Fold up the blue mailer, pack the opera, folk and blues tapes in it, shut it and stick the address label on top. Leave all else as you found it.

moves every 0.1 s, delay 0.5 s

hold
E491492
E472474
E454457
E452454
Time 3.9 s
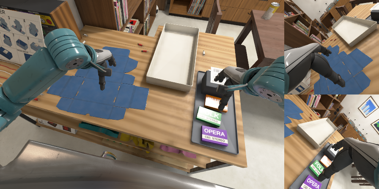C557 R565601313500600500522500597096t515488623i521606624m504606625e614579247 L468603335500600500478500403096t515512623i521394624m504394625e401587288 E512557

E467469
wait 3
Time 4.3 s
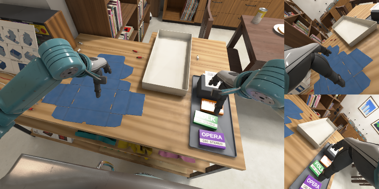C552 R557603318500600500513500599096t515488623i521606624m504606625e612581257 L458605331500600500487500401096t515512623i521394624m504394625e396589277 E507552

hold
hold
hold
R500501500 L500501500
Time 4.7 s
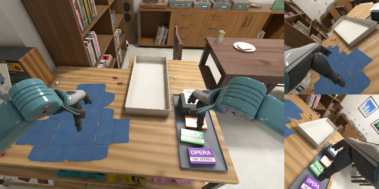C546 R546605323500600500501500600096t515488623i521606624m504606625e608583268 L447607324500600500498500400096t515512623i521394624m504394625e391591264 E500546

R500506500e497511499 L500506500e502509500
R500513500e494523499 L500514500e504519500
R500521500e493531499 L500521500e505526500
R500526501e494533498 L500525501e505529499
R500526501e495532498 L500526500e504529499
R500524500e495530500 L500524500e503527500
R500522500e495529501 L500522500e503526501
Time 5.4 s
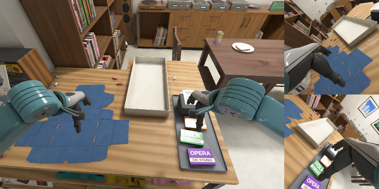C546 R546606322500600500501500600096t515488623i521606624m504606625e607587268 L446607324500600500499500400096t515512623i521394624m504394625e392593263 E500546

R500521500e495528501 L500521500e503525502
R500520500e495528501 L500521500e503525502
R500520500e495528502 L500520500e503525502
R500518499e494528503 L500517500e504525504
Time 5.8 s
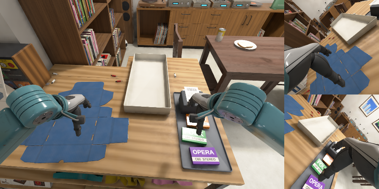C546 R546607320500600500501500600096t515488623i521606624m504606625e605589265 L447609322500600500499500400096t515512623i521394624m504394625e393595260 E500546

R500512499e493526505 L500512500e505523506
Re493517504 L500504500e505514504
hold
hold
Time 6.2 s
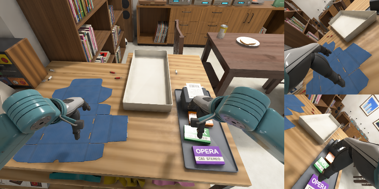C546 R546607317500600500501500600096t515488623i521606624m504606625e603595262 L446609319500600500499500400096t515512623i521394624m504394625e394598258 E500546

hold
hold
hold
B498505500
